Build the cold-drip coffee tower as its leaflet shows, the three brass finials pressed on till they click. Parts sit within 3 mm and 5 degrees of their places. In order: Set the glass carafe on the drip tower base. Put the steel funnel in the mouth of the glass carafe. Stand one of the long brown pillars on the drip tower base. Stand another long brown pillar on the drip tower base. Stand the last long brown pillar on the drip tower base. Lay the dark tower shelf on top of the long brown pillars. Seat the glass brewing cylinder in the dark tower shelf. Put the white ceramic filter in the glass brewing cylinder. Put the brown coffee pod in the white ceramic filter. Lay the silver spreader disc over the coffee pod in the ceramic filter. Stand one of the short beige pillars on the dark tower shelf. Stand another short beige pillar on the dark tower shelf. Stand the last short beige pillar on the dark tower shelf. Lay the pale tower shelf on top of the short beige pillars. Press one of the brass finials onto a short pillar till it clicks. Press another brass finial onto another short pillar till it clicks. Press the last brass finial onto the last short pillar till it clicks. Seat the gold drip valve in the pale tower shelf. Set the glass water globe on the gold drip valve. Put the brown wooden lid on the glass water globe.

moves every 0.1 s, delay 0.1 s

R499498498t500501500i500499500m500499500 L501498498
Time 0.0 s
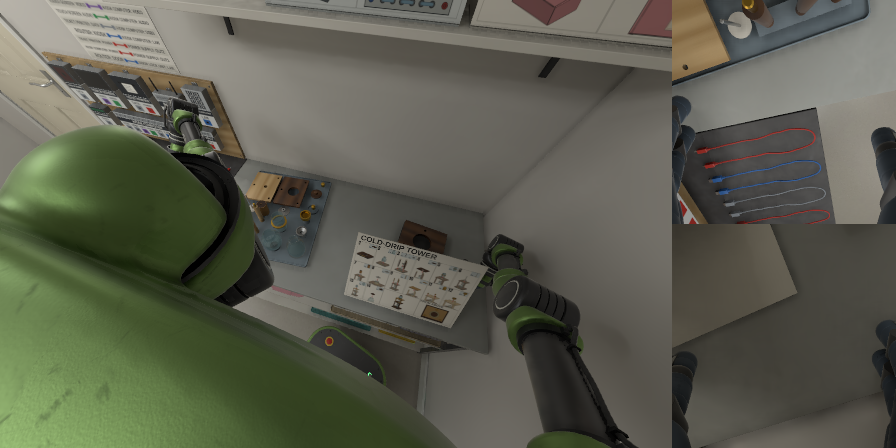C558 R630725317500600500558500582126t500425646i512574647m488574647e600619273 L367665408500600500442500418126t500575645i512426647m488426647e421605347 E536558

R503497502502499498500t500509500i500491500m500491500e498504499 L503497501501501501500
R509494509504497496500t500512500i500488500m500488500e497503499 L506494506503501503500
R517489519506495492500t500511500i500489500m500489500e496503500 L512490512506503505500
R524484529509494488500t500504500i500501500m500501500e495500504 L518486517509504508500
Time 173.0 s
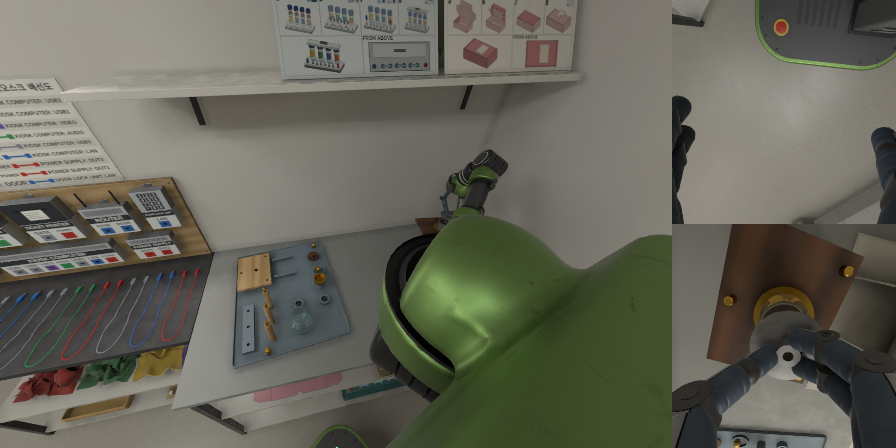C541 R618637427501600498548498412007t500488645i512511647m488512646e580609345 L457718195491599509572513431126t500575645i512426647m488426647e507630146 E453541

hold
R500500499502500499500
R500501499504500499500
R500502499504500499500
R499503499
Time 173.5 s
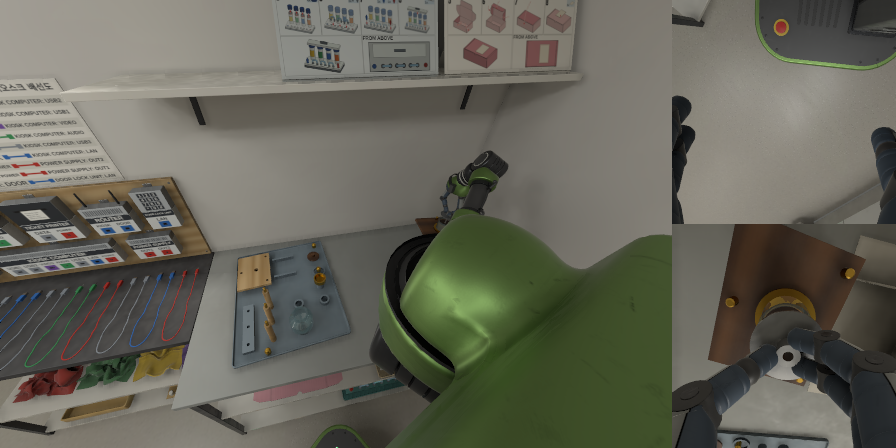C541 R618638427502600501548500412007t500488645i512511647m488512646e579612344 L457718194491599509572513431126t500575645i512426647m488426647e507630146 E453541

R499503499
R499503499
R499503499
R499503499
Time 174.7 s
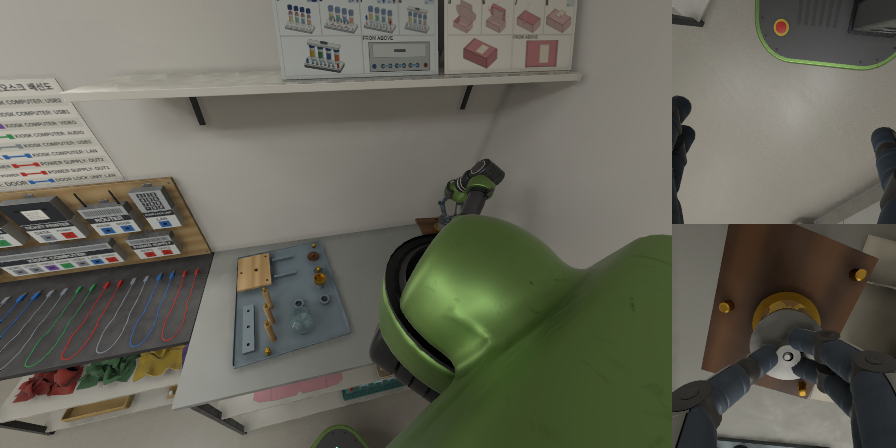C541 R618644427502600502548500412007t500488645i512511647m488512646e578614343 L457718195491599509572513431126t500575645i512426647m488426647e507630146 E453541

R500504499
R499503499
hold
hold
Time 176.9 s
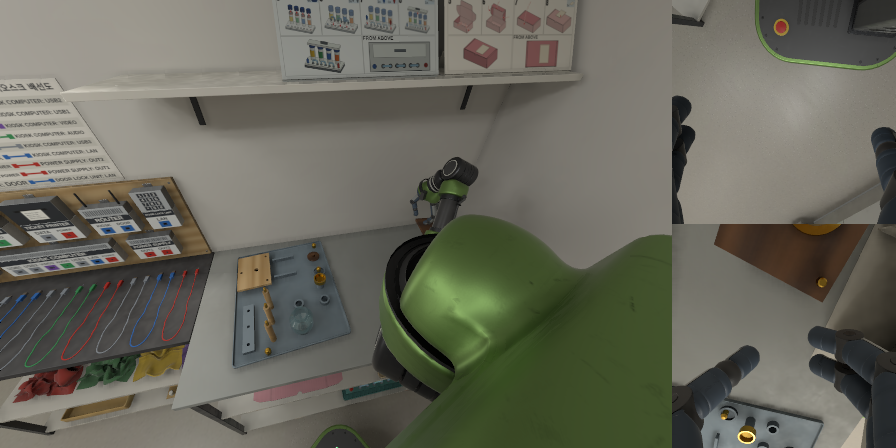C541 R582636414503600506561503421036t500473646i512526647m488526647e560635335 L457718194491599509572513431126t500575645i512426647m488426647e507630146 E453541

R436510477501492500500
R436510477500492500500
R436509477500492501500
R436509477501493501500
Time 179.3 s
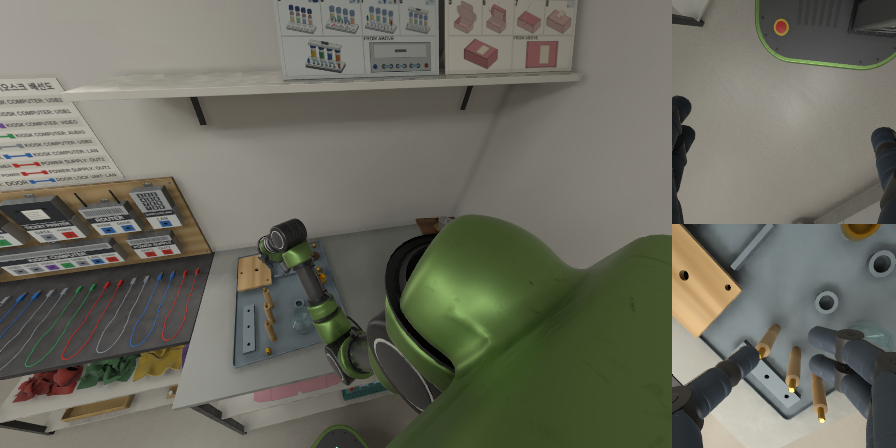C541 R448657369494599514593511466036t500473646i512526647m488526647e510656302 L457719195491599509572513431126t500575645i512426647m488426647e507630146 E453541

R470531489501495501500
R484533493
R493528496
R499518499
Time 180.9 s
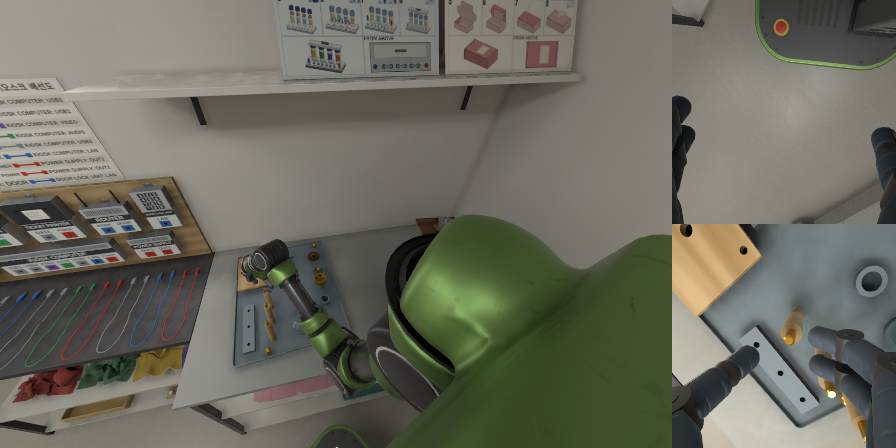C541 R438671366492599515595512471036t500473646i512526647m488526647e512658297 L457719195491599509572513431126t500575645i512426647m488426647e507630146 E453541

R500509500
R500519500
R501528499
R501530500
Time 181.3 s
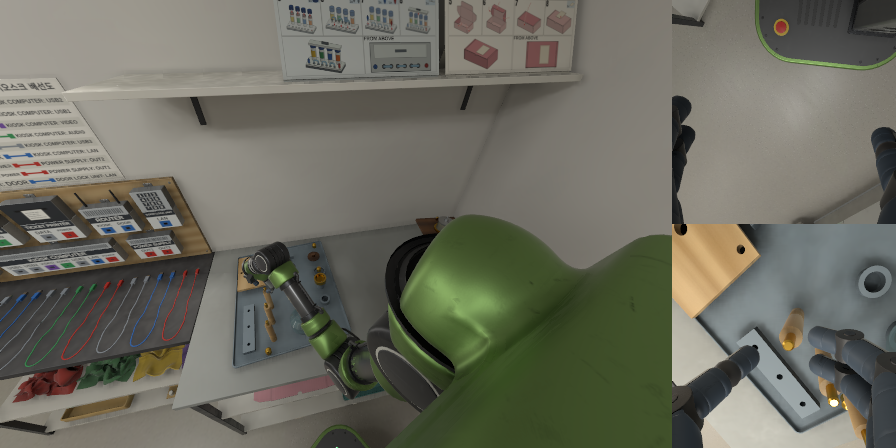C541 R438676366492599515595512471036t500473646i512526647m488526647e514658295 L457719195491599509572513431126t500575645i512426647m488426647e507630146 E453541

R501531499
R501531499
R500527499
R500522500
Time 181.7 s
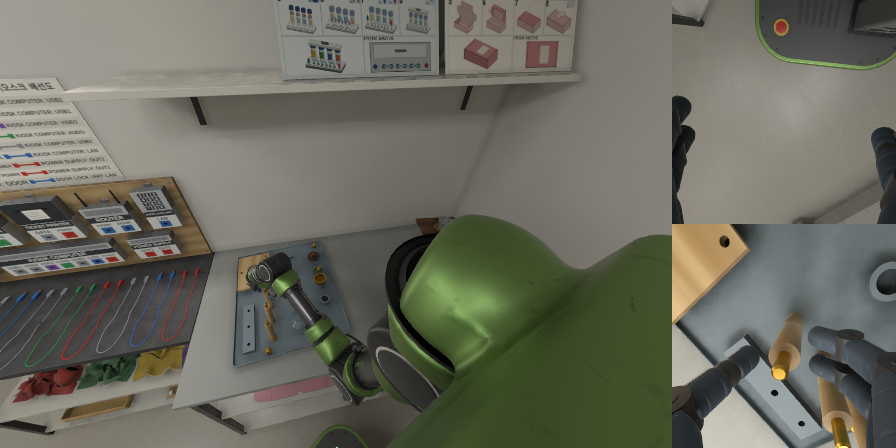C541 R438687366492599515595512471036t500473646i512526647m488526647e516659293 L457719195491599509572513431126t500575645i512426647m488426647e507630146 E453541

R500514500
hold
hold
Rt500505500i500496500m500496500
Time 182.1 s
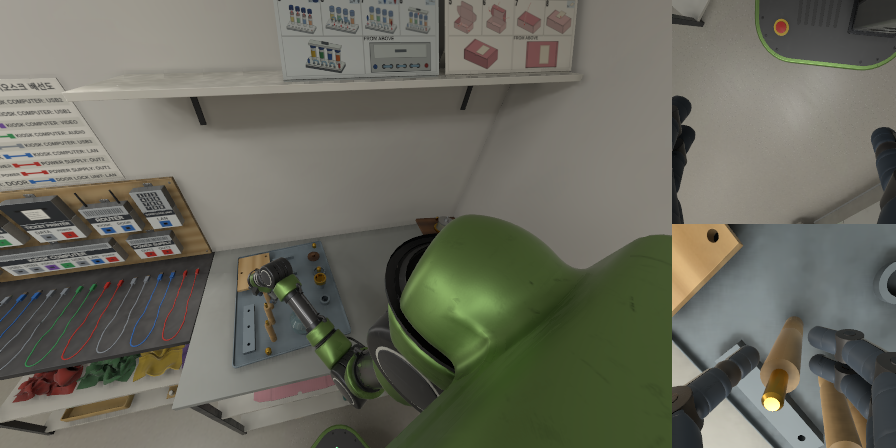C541 R438690366492599515595512471036t500473646i512526647m488526647e517660292 L457719195491599509572513431126t500575645i512426647m488426647e507630146 E453541

Rt500513500i500488500m500488500
Ri500488500m500488500
Rt500506500i500492500m500492500
Rt500506498i500496499m500496499
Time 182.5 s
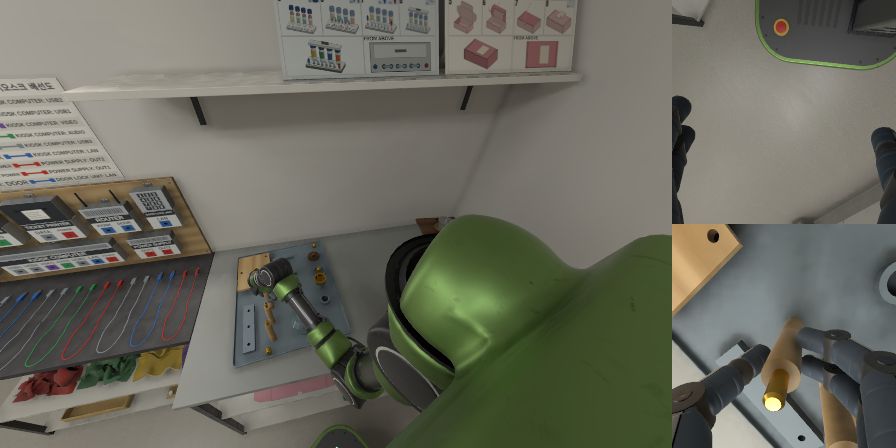C541 R438690366492599515595512471016t500483646i512517647m488516647e517660292 L457719195491599509572513431126t500575645i512426647m488426647e507630146 E453541

Rt500509496i500493497m500495498
Rt500514493i500490495m500491496
Rt500513494i500490496
Ri500489496m500491496
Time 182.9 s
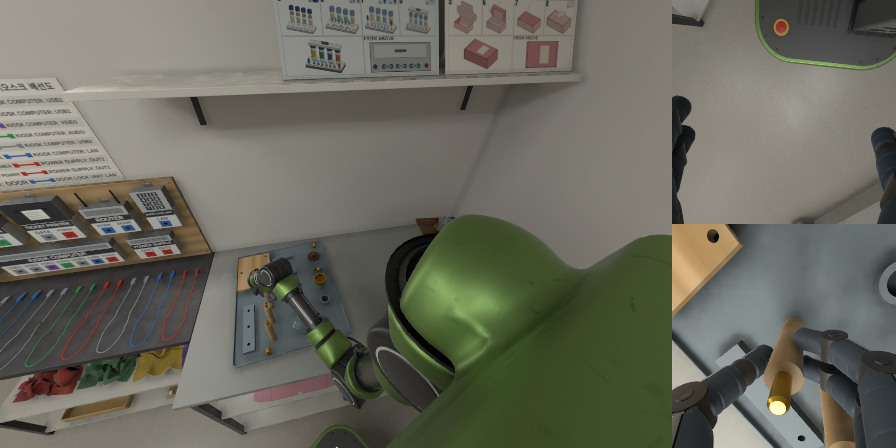C541 R438690366492599515595512471012t500486644i512516646m488515646e517660292 L457719195491599509572513431126t500575645i512426647m488426647e507630146 E453541

Rt500509497i500491497m500493497
hold
hold
R501489499m500493498
R503478500
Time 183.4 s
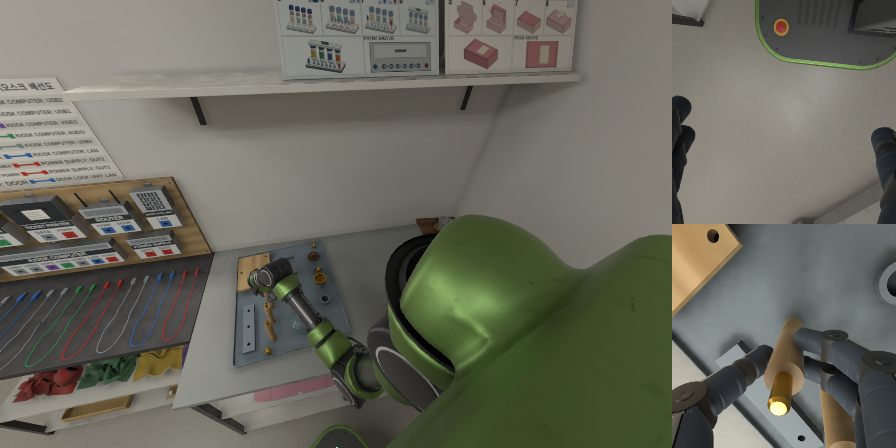C541 R438690366492599515595512471013t500486645i512516646m488515646e517660292 L457719195491599509572513431126t500575645i512426647m488426647e507630146 E453541

R509465503500502500500
R518459508500504500500
R531462513500505500500
R542469517500506500500m500492497
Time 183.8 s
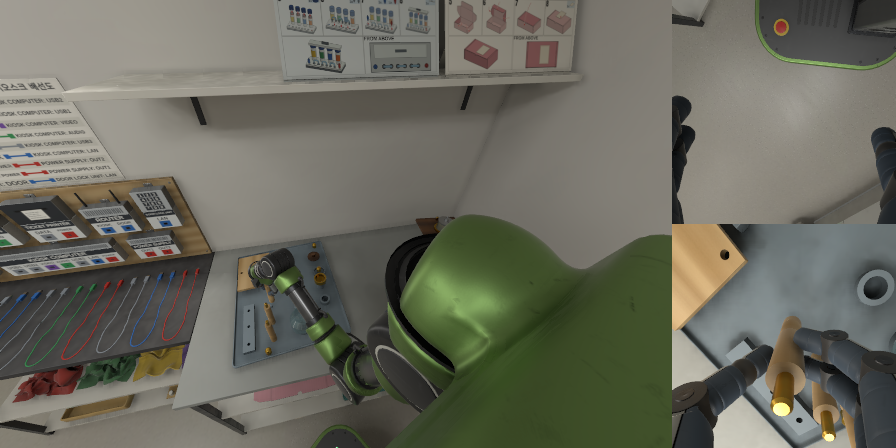C541 R444677368493598516594512468013t500486645i512516646m488515646e516659294 L457719195491599509572512431126t500575645i512426647m488426647e507630146 E453541

R551476521500507499500t500511496i500490497m500491497
R556478524500508499500t500510496i500491497m500492497
R558479525500508499500t500509497
R559479525500508499500t500510496i500490496m500491497
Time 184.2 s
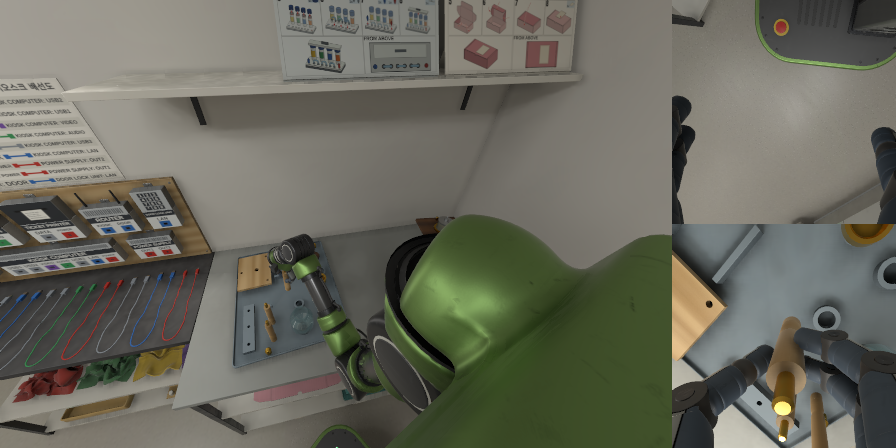C541 R463669376494599516591512459012t500486645i512516646m488515646e520659296 L457719195491599509572513431126t500575645i512426647m488426647e507630146 E453541

R558479525499508499500t500512496i500489496m500490497
R559479525499508499500t500513495i500488496m500489496
R558479525500508499500
R559479525500508499500t500508497i500491497m500492497
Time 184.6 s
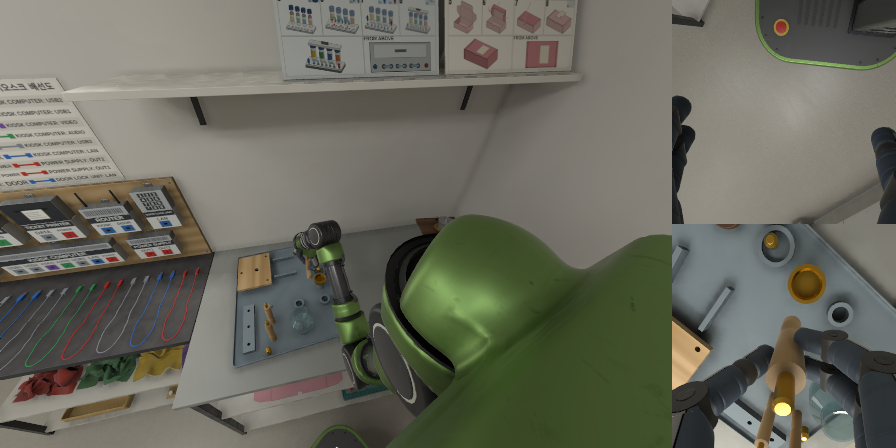C541 R483662385496599516586511451012t500486645i512516646m488515646e523658301 L457719195491599509572513431126t500575645i512426647m488426647e507630146 E453541

R559479525500508499500t500510496i500490496
R559478525500509499500t500508497i500491497
R558479524500509499500
R558478525500508499500t500509497i500490497
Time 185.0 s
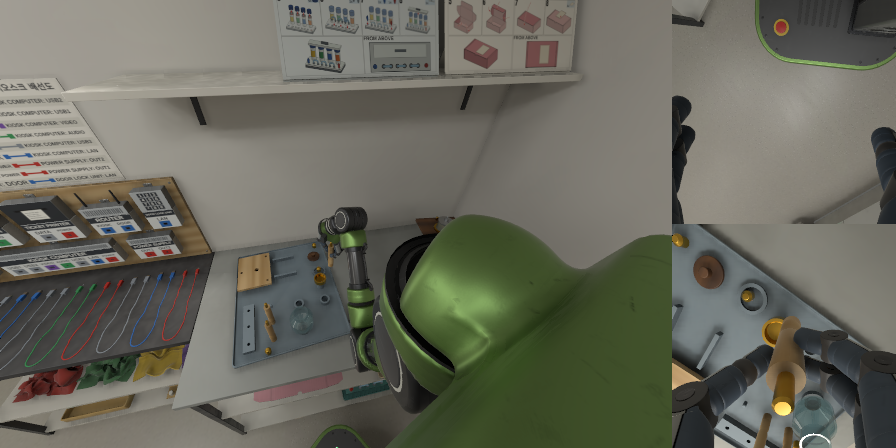C541 R504654394498599516581511442012t500486645i512516646m488515646e528656309 L457718195491599509572513431126t500575645i512426647m488426647e507630146 E453541

R558479525500508499500i500491497
R559478525500508499500
R559479524500508499500
R558478524500508499500
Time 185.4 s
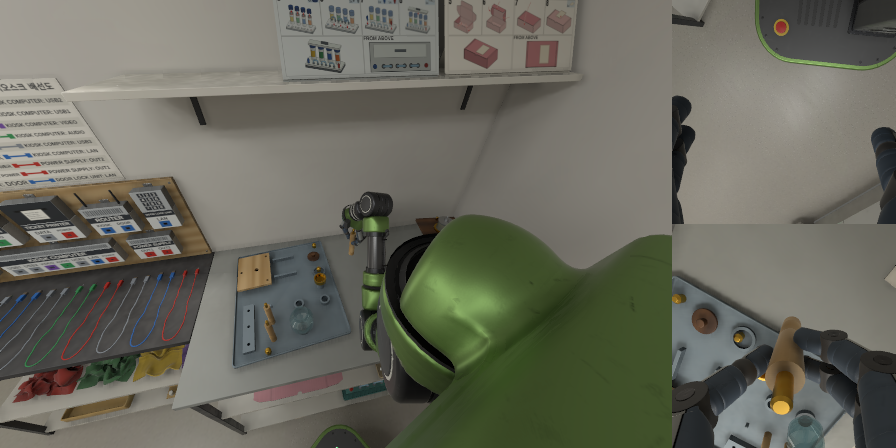C541 R525647403500599516575510434012t500486645i512515647m488515646e534652319 L457718195491599509572513431126t500575645i512426647m488426647e507630146 E453541

R558478524500508499500
R558478525500508499500
R558478524500508499500
R558478524500508499500
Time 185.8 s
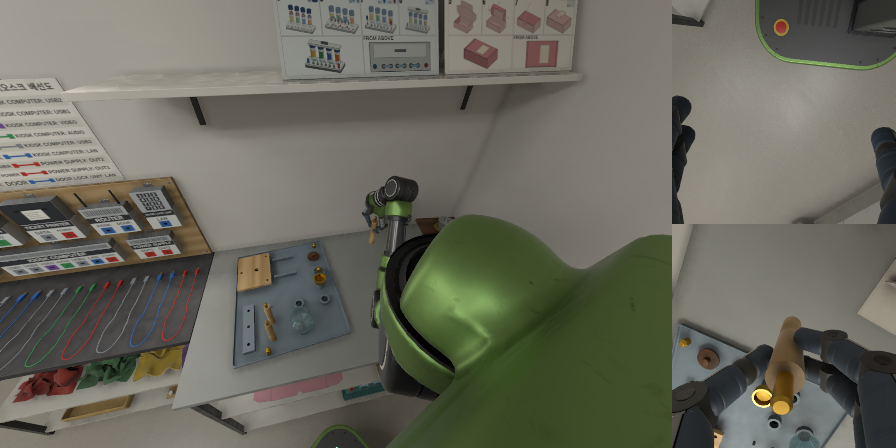C541 R546640412502599515568510427012t500486645i512515647m488515646e543645329 L457718195491599509572513431126t500575645i512426647m488426647e507630146 E453541

R558478524500509499500t500509497
R558478524500509499500
R558478524500508499500t500510496i500490496m500491497
R558478524500508499500t500512495i500489495m500490496
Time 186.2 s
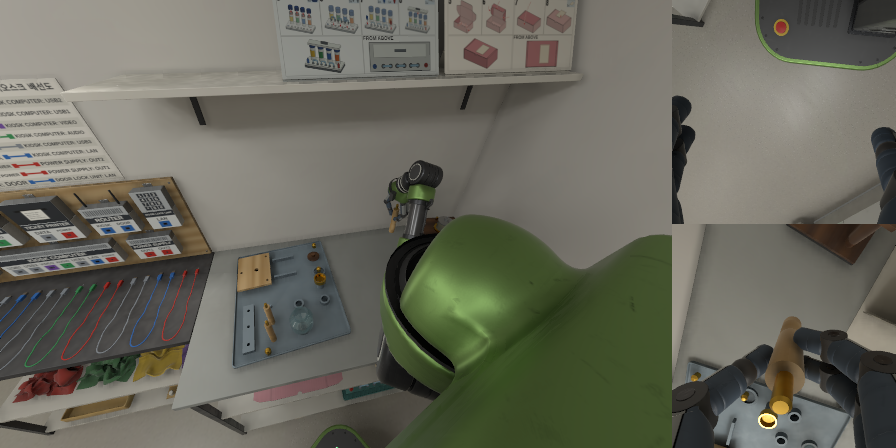C541 R566633420504599514560509421012t500486645i512515647m488515646e553636337 L457718195491599509572513431126t500575645i512426647m488426647e507630146 E453541

R558478524500508499500t500513494i500488495m500489496
R558478524500508500500
R558478524501508500500t500513495
R558478524501508499500
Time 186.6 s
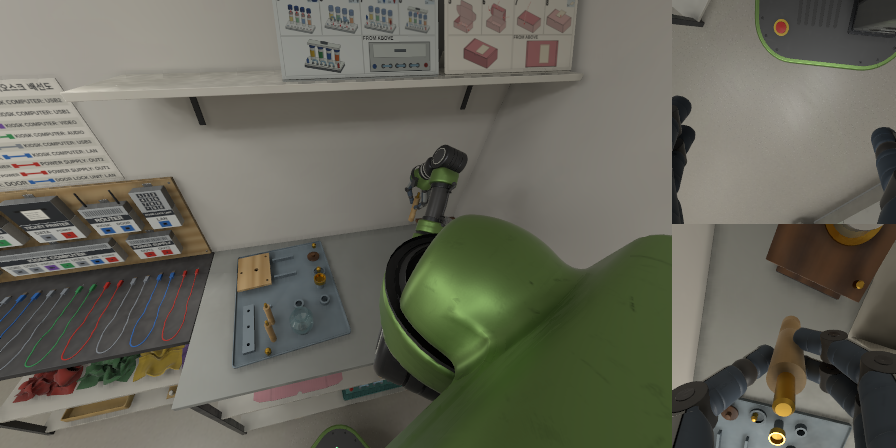C541 R587625429505599513552508415012t500486645i512515646m488514646e564623345 L457718195491599509572513431126t500575645i512426647m488426647e507630146 E453541

R556479524501508499500
R553481523500508499500
R550491521500507499500
R546502519500507499500
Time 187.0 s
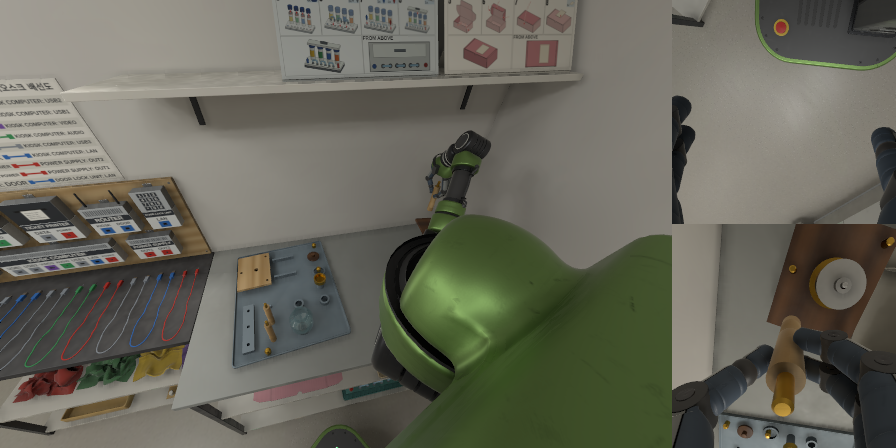C541 R607619438507599511544507411012t500486645i512515646m488514646e574608350 L457718195491599509572513431126t500575645i512426647m488426647e507630146 E453541

R536520515501505499500
R525532511501504499500
R513536506
R505531502
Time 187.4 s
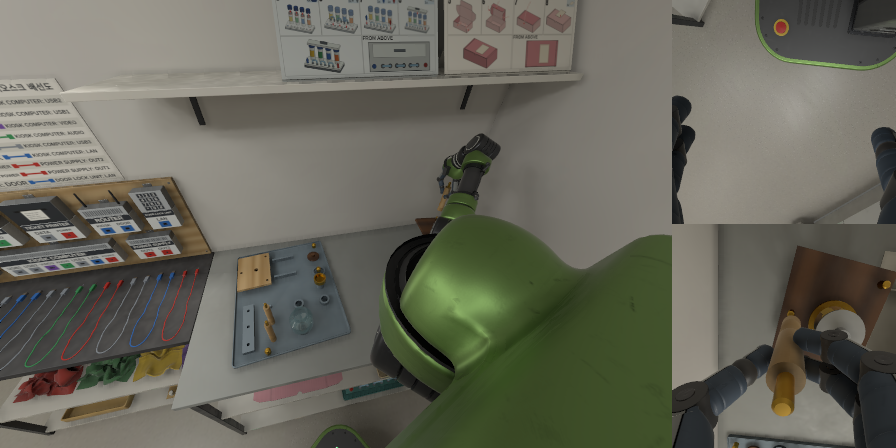C541 R617628442508599511539507408012t500486645i512515646m488514646e577603350 L457718195491599509572513431126t500575645i512426647m488426647e507630146 E453541

R500518500
Rt500508497i500491497m500493497
hold
hold
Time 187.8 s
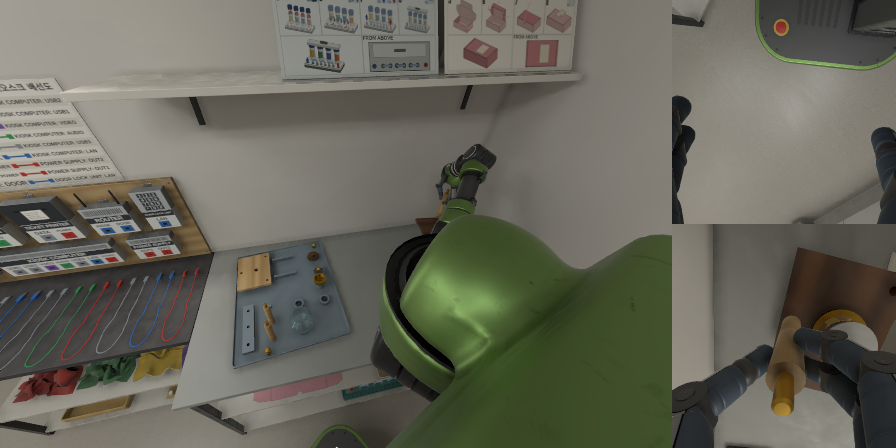C541 R618633442508599511539507408012t500486645i512515646m488515646e577605349 L457718194491599509572513431126t500575645i512426647m488426647e507630146 E453541

R499500499
hold
R498500499
hold
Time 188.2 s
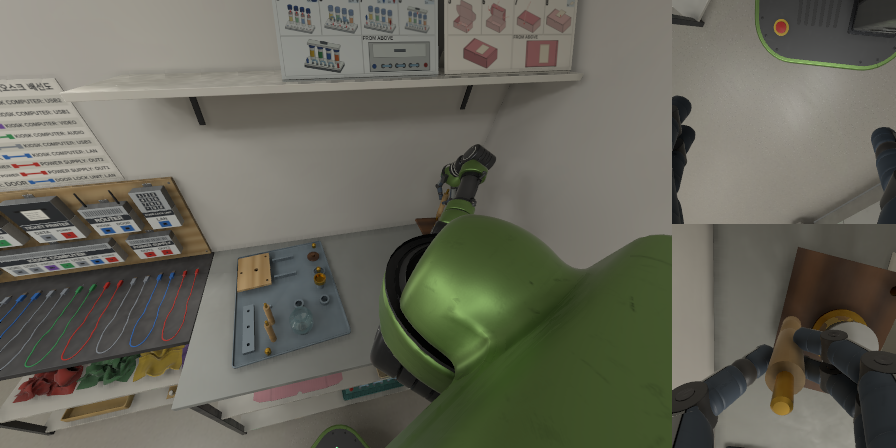C541 R618634442508599512539507408012t500486645i512515646m488515646e577605349 L457718195491599509572513431126t500575645i512426647m488426647e507630146 E453541

R498499498
hold
hold
hold
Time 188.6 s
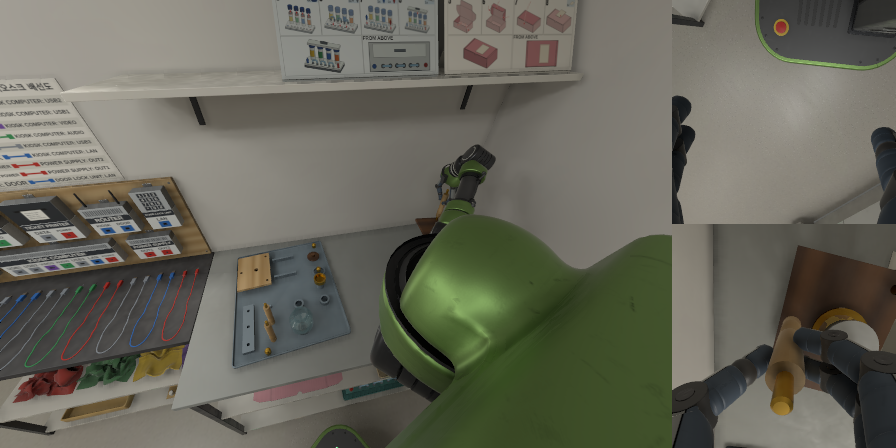C541 R617634442508599512539507408012t500486645i512515646m488515646e577606349 L457718194491599509572513431126t500575645i512426647m488426647e507630146 E453541

R499499499
R499501500499500501500
R499502500
R499503500499500501500
R499503499
R499503499
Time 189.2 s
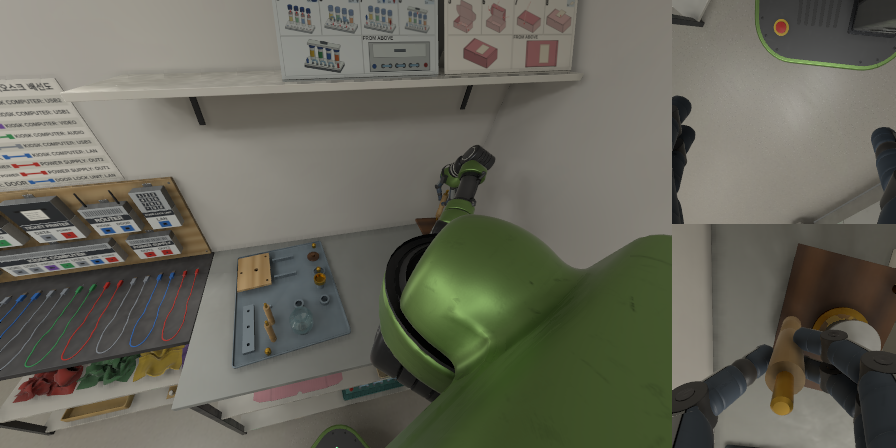C541 R617635442507599510539507408012t500486645i512515646m488515646e577604349 L457718194491599509572513431126t500575645i512426647m488426647e507630146 E453541

R499503499
R499503499
R499503498
R500504498
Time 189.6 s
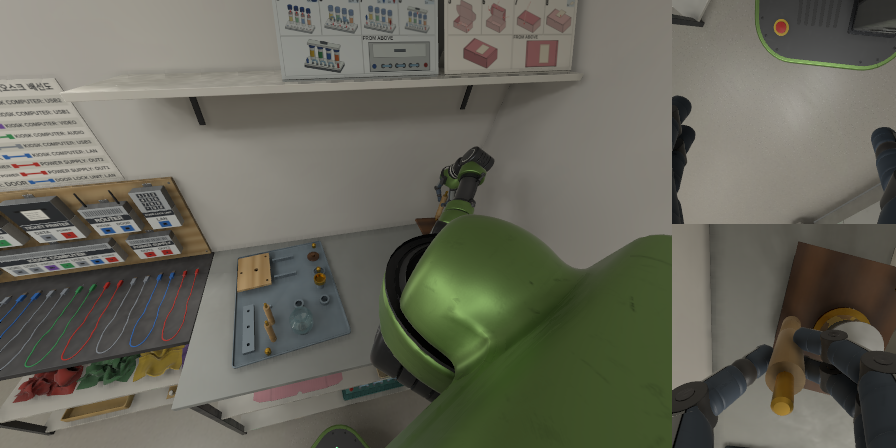C541 R617636443507599510539507408012t500486645i512515646m488515646e577605349 L457718194491599509572513431126t500575645i512426647m488426647e507630146 E453541

R500505499
R500506499
R499506499
R499504499
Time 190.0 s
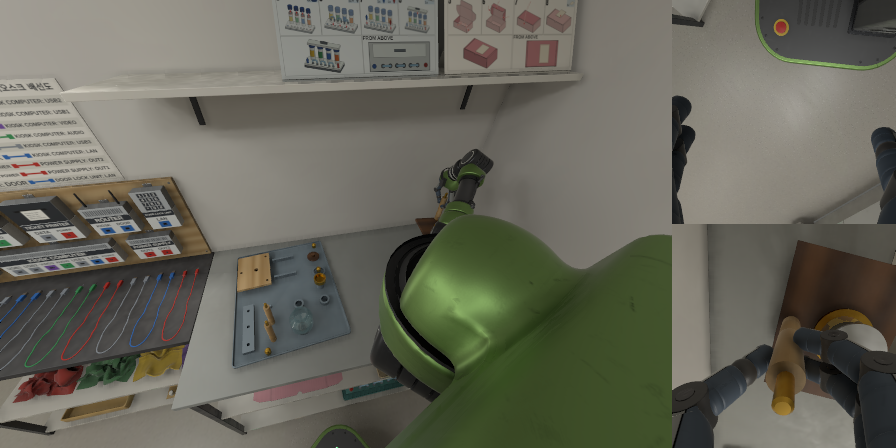C541 R617639442507599510539507408012t500486645i512515646m488515646e577606349 L457718194491599509572513431126t500575645i512426647m488426647e507630146 E453541

R499502499
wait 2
Rt500504499i500495499m500496499
Rt500501500i500499500m500500501
Rt500499500i500502500m500502500
Rt500497500i500503500m500503500
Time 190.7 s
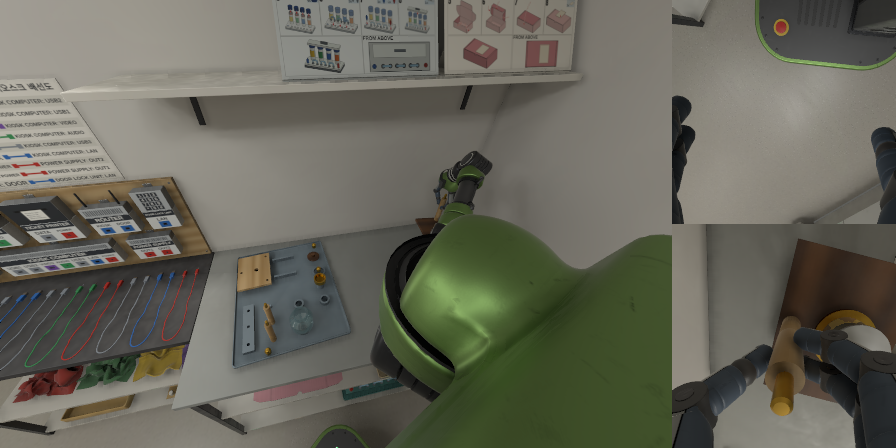C541 R617639443507599510539507408014t500484645i512516647m488515647e577606349 L457718195491599509572513431126t500575645i512426647m488426647e507630146 E453541

Rt500496500i500504500m500504500
Rt500491500i500508500m500509500
Rt500491500
Rt500494500
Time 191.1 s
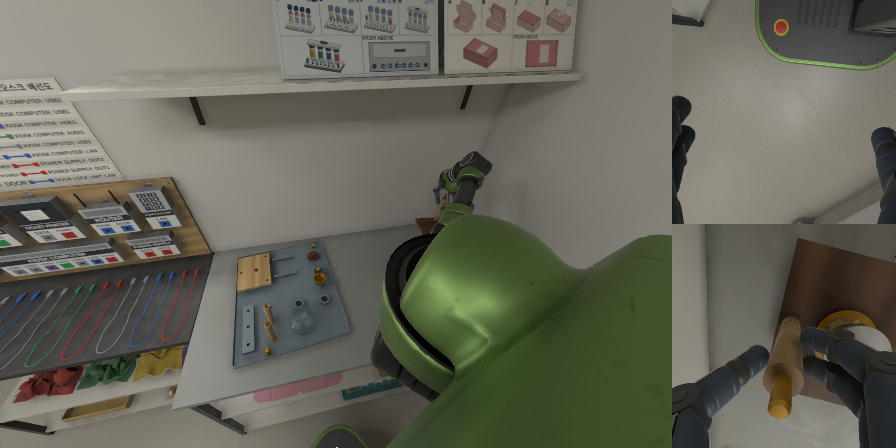C541 R617640442507599510539507408029t500477645i512523647m488522646e576606349 L457718194491599509572513431126t500575645i512426647m488426647e507630146 E453541

Rt500497500
hold
R499494499
R499484499
R500470499
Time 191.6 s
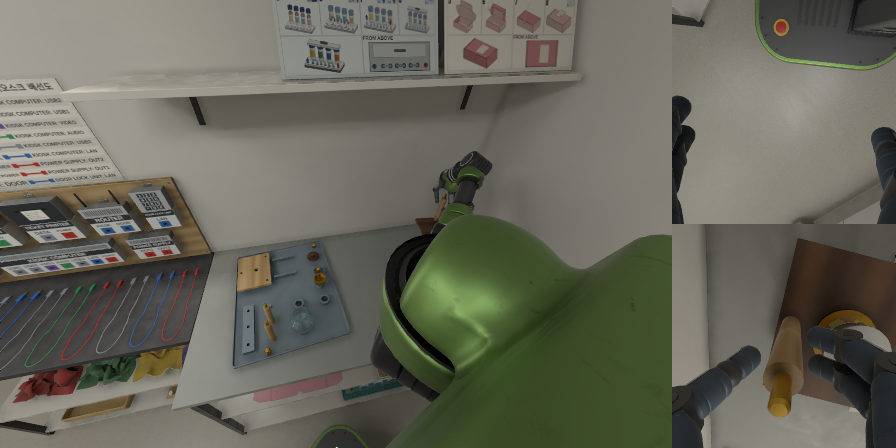C541 R617639442507599510539507408034t500474645i512525647m488525646e577606349 L457718195491599509572513431126t500575645i512426647m488426647e507630146 E453541

R500457499
R498451498
R495451497500499500500
R488460493499498500500t500499500i500501500m500501500
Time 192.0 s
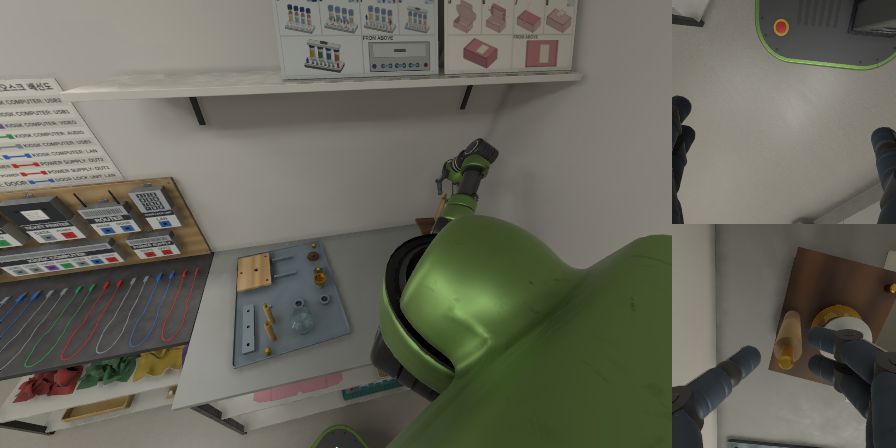C541 R617625442507599511539507408034t500474645i512525647m488525646e578599351 L457718194491599509572513431126t500575645i512426647m488426647e507630146 E453541

R479472488499496500500
R469486482499495501500
R461498478499494501500
R455507475499493501500
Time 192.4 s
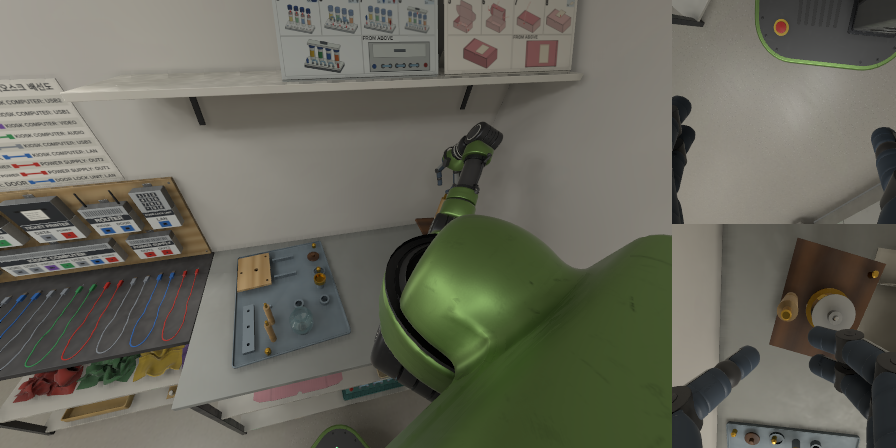C541 R609616438507599510543506410036t500473645i512526647m488526646e575605351 L457718195491599509572513431126t500575645i512426647m488426647e507630146 E453541

R449512473499492501500
R445514470499492501500
R443514469498492501500
R443514468498491501500
